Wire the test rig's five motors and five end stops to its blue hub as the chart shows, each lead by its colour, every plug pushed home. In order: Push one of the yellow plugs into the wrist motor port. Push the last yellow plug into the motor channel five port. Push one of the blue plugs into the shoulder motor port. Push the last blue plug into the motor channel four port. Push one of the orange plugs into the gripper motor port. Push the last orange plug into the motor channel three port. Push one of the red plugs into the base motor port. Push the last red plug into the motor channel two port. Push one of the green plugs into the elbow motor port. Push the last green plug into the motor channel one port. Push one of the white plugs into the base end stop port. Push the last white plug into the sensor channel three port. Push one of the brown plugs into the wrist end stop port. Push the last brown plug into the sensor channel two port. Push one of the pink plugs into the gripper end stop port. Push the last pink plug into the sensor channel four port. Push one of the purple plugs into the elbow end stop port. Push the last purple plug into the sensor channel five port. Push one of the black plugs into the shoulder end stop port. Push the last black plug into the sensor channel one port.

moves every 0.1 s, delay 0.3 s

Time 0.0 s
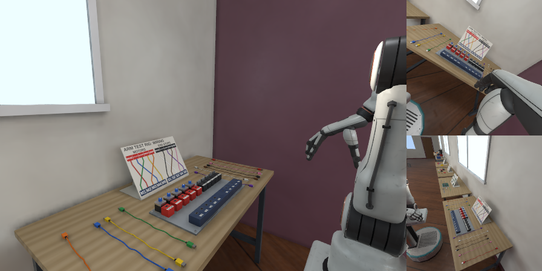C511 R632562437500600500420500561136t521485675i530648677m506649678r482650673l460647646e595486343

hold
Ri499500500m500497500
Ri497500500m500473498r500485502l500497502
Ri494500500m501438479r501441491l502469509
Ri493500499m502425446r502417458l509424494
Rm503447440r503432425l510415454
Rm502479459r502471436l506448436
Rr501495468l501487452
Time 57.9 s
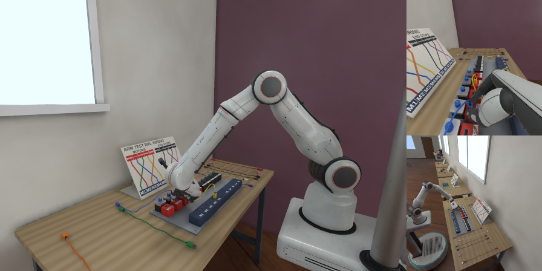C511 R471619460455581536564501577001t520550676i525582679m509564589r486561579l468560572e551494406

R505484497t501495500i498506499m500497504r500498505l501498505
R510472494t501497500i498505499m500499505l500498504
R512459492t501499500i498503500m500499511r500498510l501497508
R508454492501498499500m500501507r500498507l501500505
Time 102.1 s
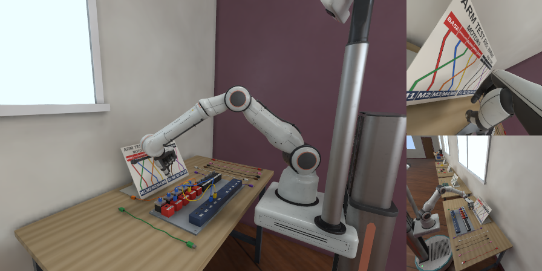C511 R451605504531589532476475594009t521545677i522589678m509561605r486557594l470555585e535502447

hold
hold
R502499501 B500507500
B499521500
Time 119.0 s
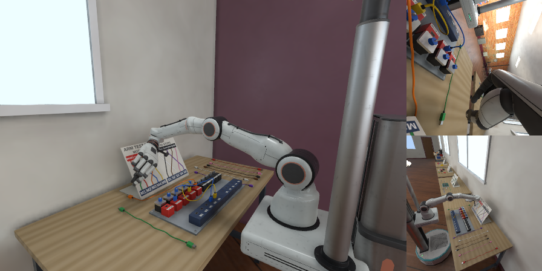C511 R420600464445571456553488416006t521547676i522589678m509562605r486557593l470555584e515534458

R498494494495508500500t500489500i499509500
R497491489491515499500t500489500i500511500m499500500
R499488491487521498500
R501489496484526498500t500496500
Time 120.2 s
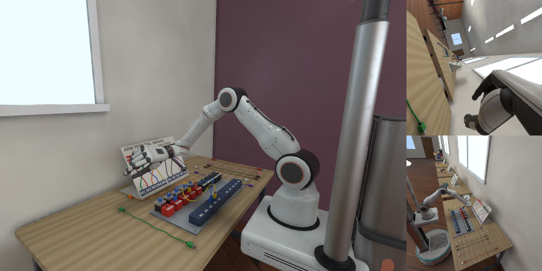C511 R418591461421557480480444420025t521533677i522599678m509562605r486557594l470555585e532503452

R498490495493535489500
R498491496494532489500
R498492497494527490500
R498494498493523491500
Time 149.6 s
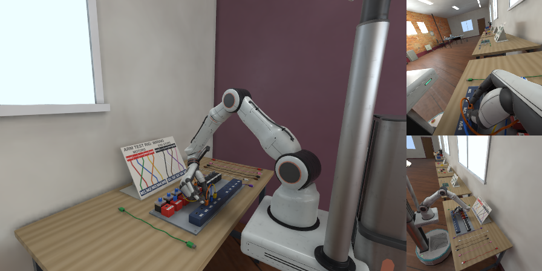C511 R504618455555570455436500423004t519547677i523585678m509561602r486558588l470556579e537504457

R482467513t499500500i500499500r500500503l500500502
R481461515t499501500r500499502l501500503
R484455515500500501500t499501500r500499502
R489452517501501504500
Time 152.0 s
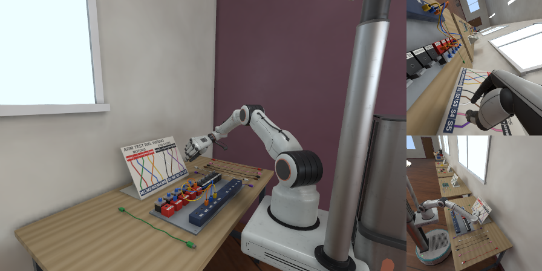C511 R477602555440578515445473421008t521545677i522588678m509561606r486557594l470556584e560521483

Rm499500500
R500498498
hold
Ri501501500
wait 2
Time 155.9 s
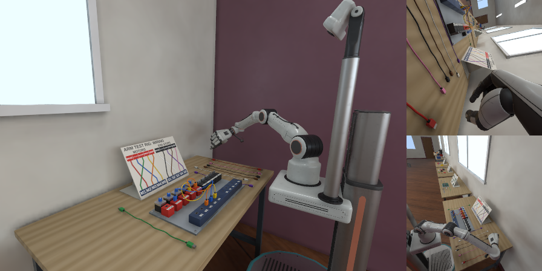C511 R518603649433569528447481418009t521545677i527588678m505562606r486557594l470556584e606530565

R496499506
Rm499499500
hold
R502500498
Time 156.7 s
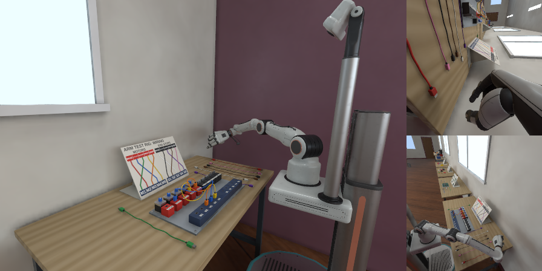C511 R513605661428557539447489416008t521545677i528587678m504562606r486557594l470556584e605548570

R519545490
R510537494m499500499
R504528496i501500501m499500499
R502520497m498500500
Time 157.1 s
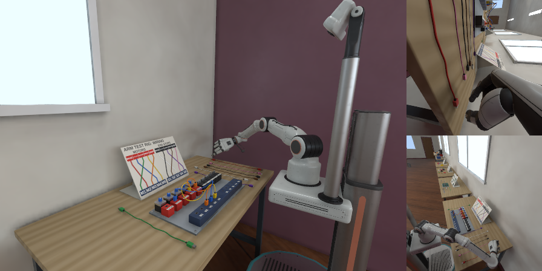C511 R524623655426556537449490415009t521545677i530588678m503562606r486557594l470556584e609543570

R501512499500500499500m498500500
Ri501500500
Ri499499500
hold
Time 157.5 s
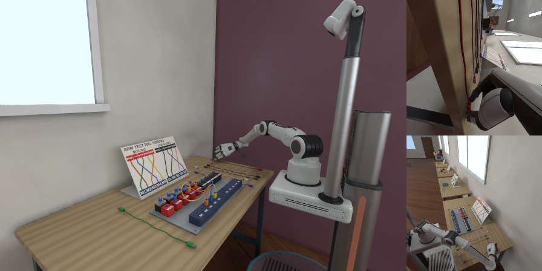C511 R526631655426556537449490414009t521545677i529588678m502562605r486557594l470556584e610550571

Ri498499500
R499506498i498499500
R499501498i497499499
R501499498
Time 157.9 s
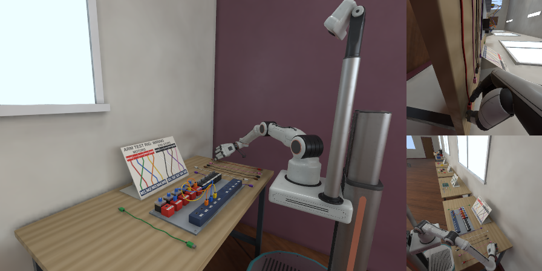C511 R526631655425555537450489414009t521545677i528588678m502562605r486557594l470556584e610551571

R503500499i496499499
R504502499t501501500i496501500m500501500
R502504499t501505499i499498499m502500499r500500499l500500499
R501505498t502509498i500493498m502500496r500500496l500500496
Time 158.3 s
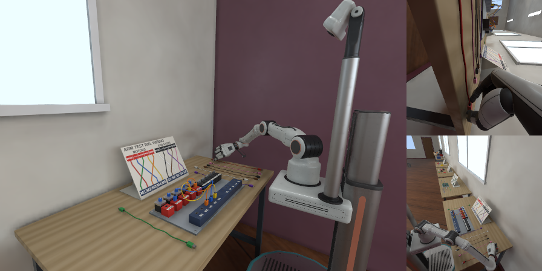C511 R526631655426556537449489414008t521545677i527588678m502561605r486557594l470556584e610549571

R500505498t502510497i500491497m502499495l501500496
Rt502509498i500489497m502500495r500500496l501501496
R501505499t502504499i500491498m502500495r500500496l501501496
Rt502504499i500491497m502500496r500500496
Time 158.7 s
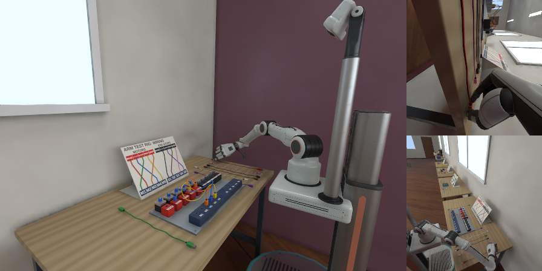C511 R527632655426556537449490414002t521551675i526588678m505561602r486557591l470556582e610550571

Rt502503500i500491498m501500496r500501496l500501497
Rt502502500m501500496r500501496l500501497
Rt503507498i501486496m501501496r499501496l500501497
Rt504509497i502485495m501501497r499501497l500501497
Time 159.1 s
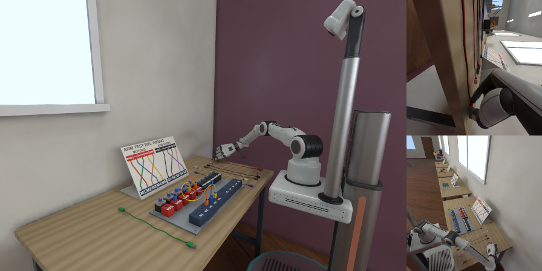C511 R527632654426556537450489414000t520554674i524587677m507561596r486557586l470557577e611550571

Rt504511497i502483495m500502497r499502498l500501498
Rm501502498r500502498
Ri502484495r500502498l500501499
hold
Rt504508497i502487496
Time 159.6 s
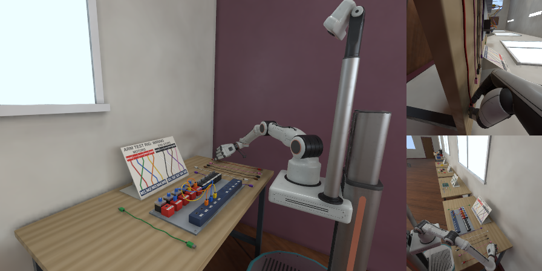C511 R527632654426556537450490414000t519554674i523586677m509562591r486558581l469559573e611550571

R499500499t502503499i501495499
R500496499t500499500i500501500r500499501l500499501
R500495499t500499500
R500493499i500501500
R500483499
R499469499
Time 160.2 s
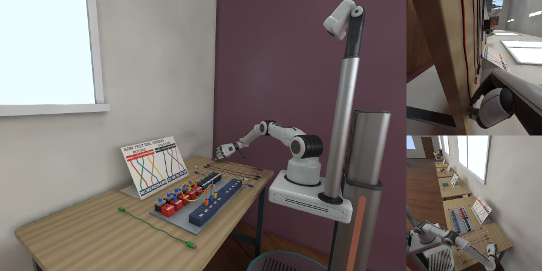C511 R527632654426557537449490414001t519553675i523587678m510564590r486560580l468559572e611549571

R492454503
R484447506
R482453506
R485466505
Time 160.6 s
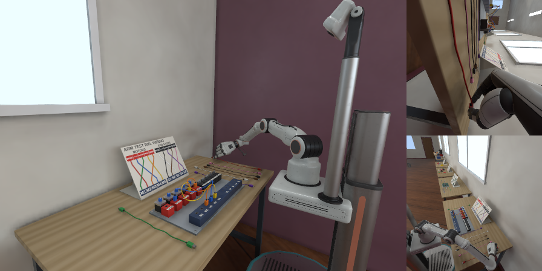C511 R527625655426557537449490414002t519552675i523588678m510564590r486559581l468559573e611544570

R491482503
Ri499500499
hold
hold
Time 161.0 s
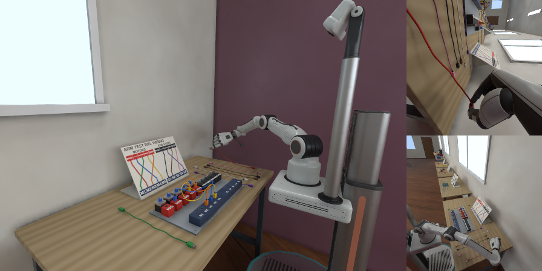C511 R520606658427557537449490414002t519553675i523588678m510564590r486559581l468559573e608540569

Ri500499500
Rt503497501i499500500m499498515r500498513l502497511
Rt503501500i500497499m499498512r500498510l502497509
R499506499i501495499m499500503r500501502l501500502
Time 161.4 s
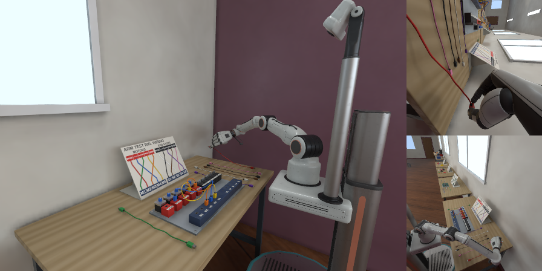C511 R519605658426557537449490414002t519553675i522589677m510564590r486559581l468559573e608540569

R497517499m500500495r500500496l501501496
R495528498t500492502i499502502m500499500r500499500l501500500
R496523498t500492502m500500504r499501505l500500504
R499510499i499503501m500500504r499501505
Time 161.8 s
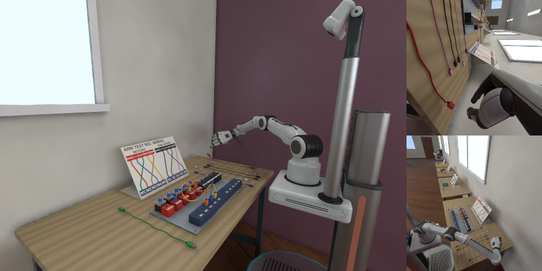C511 R519606658426557537449490414000t521553675i522586677m509562600r486558589l470556581e608541569

R501499499m500500503r500500503l500500503
Rm500500503r500499502
Rm500500503
R499498499m500501503l500499501
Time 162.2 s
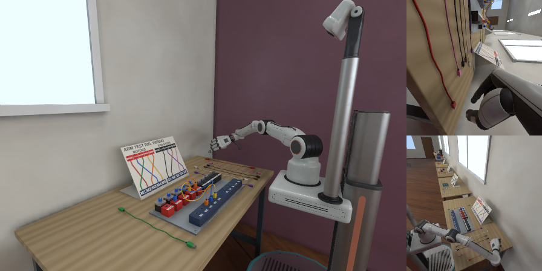C511 R517615658426557537450490414008t521546677i522589679m509561600r485558591l469557582e607548570

R490492500500503500500r500500501
R479486502500507500500
R479494501500508500500
R487511499500506500500
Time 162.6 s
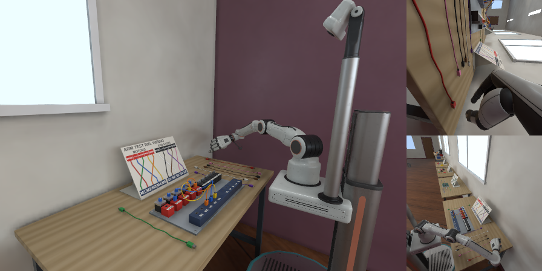C511 R518615658426557537449490414008t521545677i522588678m509561603r486557593l470556584e607547570

R498528497l501500500
R506538495
R509537495500501500500
R507528497
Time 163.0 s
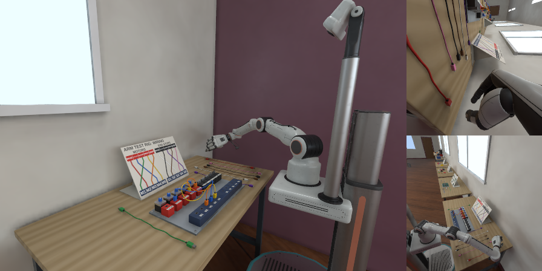C511 R510615660430557543442489420008t521545677i522588678m509562605r486557594l469555584e603544568

R504519498
R502515498
R500508499
R500505498
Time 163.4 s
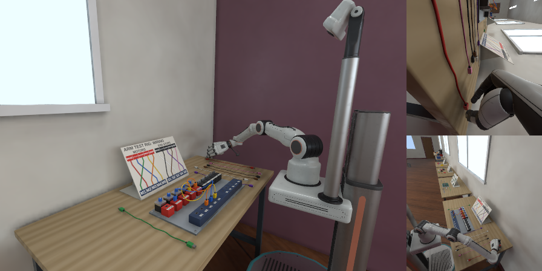C511 R512628659431557544441489420008t521545677i522588678m509562605r486557594l470555584e604549569

Rt506497501
Rt507497501
Rt506500501i500498500
Rt505503501i500495500
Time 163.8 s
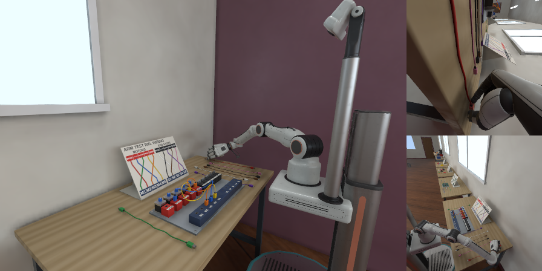C511 R513633659431557545440490420006t516547676i522588678m509562605r486557594l470555584e604552570

Rt505504501i501495500
Rt505505501i501494500
Rt505506500i501493500
Rt505507499i501492499
Ri501494498
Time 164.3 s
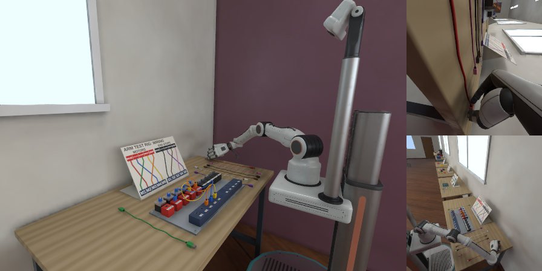C511 R513633659431557545440490420004t517548677i522586679m509562605r486557594l470555584e604551570

Rt505512496i502488495m500500497r500500497l500500498
Rt506518494i503482493m500499495r500500496l501500496
Rt506519494i504479493m500500495r500500496l501501496
Rm500500495r500500496l501501496
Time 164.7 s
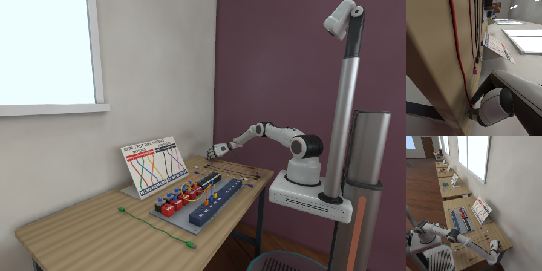C511 R513632659431557545440490420001t517550677i522584680m509562605r486557594l470555584e604552570

Rt505517495i503480493m500500496r500500496l501501496
Ri503480493m500500496r500501496
Rm500500496r500501496l500501497
Rm500500496r500501496l500501497
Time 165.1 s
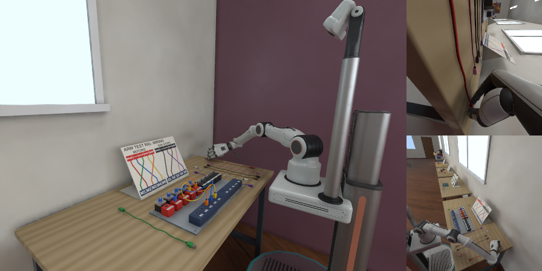C511 R513632659430556544441489420000t518552676i523584679m509562599r486557589l470556580e604552570

Rt505520494i504478492m500500496r500501496l500501497
R501498498t506523492i505475490m500500496r500501497l500501497
R501490498i505474490m500501497r499501497
R501472498t505523492m500501498r499502498l500501499
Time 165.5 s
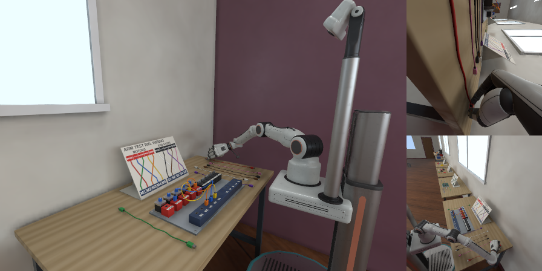C511 R513633659430556544441489420000t517552676i522583679m509562595r486558584l470557576e604552570

R500452499t504518494i502480493m500501498l500501499
R500435499t504519494i502479492r500502499
R501426498t504518494i501480493
R503420497t504514496i501483495
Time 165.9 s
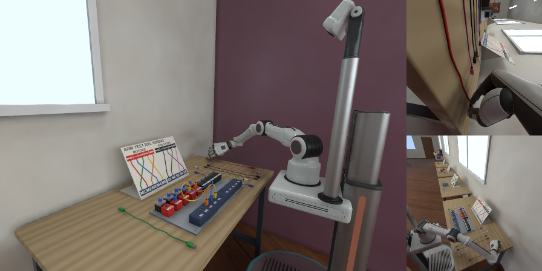C511 R513628658431557544440489420000t518553676i525583679m510563590r486559580l469559573e604547569

R506421496t504517495i502481494
R510427494t504519494i503478492
R513432492t504522493i504476491
R517438489t504524492i504474490
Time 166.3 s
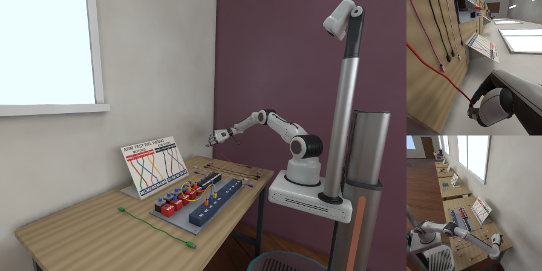C511 R513602658431557545440490421000t518552676i523583679m510564589r486561579l469560572e606528564

R521444487
R525452485
R528459484
R528466483
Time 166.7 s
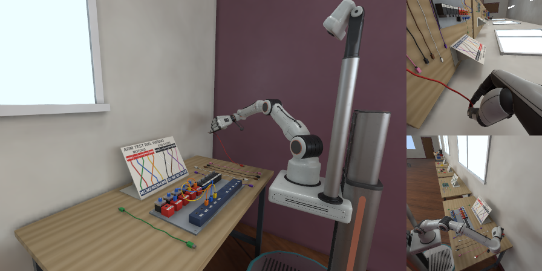C511 R519569655431557545440490421000t519552677i523583679m510564588r486561579l469560572e610512557

R527471485
R523475487
R519479489
R515482491
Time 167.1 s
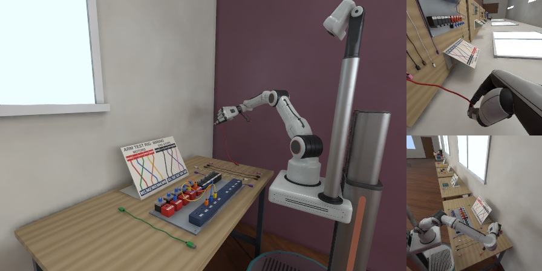C511 R530550648431557545440490421000t518552677i522583679m510564588r486561579l469560572e616499548

R512483492
R508483495
R504480496t503522493i504476491
R500463495504502500500t503519494i504479492
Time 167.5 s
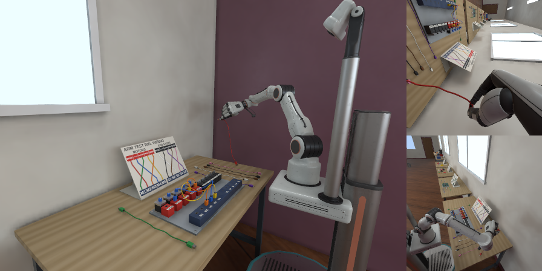C511 R538541643431557545440490420000t518552677i522583679m510564588r486561579l469560572e620493542

R498444492507504499500t502512496i502486495r500501499
R495437485508504499500t503513496i503485495
R491443480507505499500t502511497i502487496
R486451474505505499500
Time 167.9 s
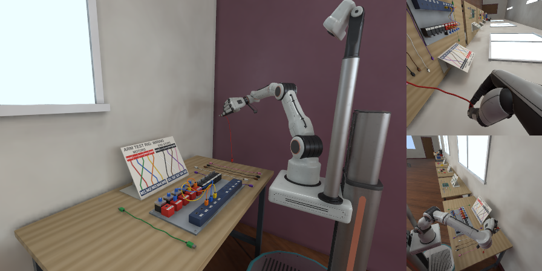C511 R540531642431556546440491421000t518552677i522583679m510564588r486561579l469560572e621490539

R482455467503504499500t502513496i502486495r499500500
R478463462502504498500t502512497i502487496
R474468456501503498500t502513496i502486495
R470476449499502499500t502516495i502484494
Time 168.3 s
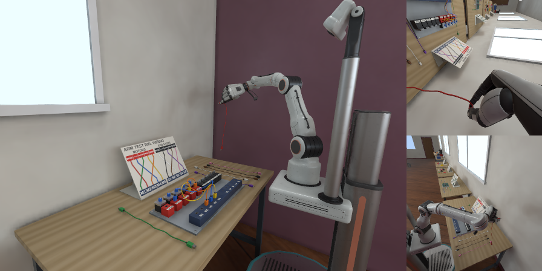C511 R536506635436553556434500425001t518551677i523583679m510564588r486562579l469560572e621481526

R466481444498502499500t503518494i502482493
R461488437497500499500t503521493i503480492
R458493431497499499500t504522493i504477492
R455497425497498499500t504525491i504475490
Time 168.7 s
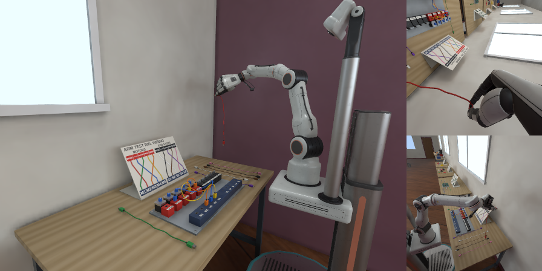C511 R526494620440554560431503428001t518551677i523582679m510564588r485561579l469560572e620475511

R454499422497497499500
R452500420497495500500
R452500420497494501500t505524492
R454499422497494502500
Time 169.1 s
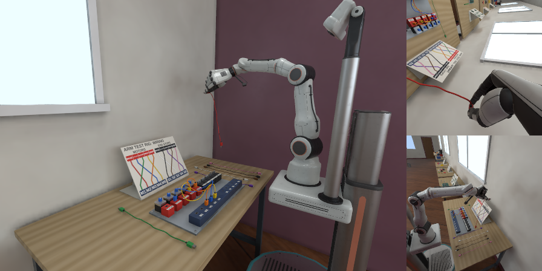C511 R504490589443558558430501429000t517552676i523582678m510564588r485561579l469560572e622472497

R457500425497494502500
R460500430498494502500
R463500437498494503500
R468500445498495504500
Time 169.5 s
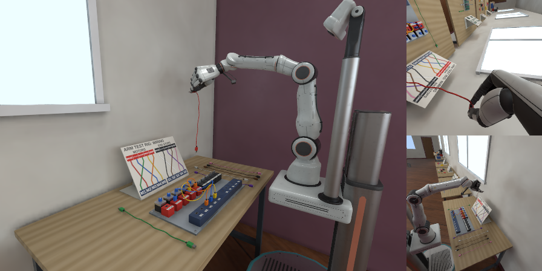C511 R482490555440560552434499425000t517552676i522582678m510564588r485561579l469560572e622472491

R473500452498496504500
R477500458498497503500
R480500465498498503500
R485499473498499504500
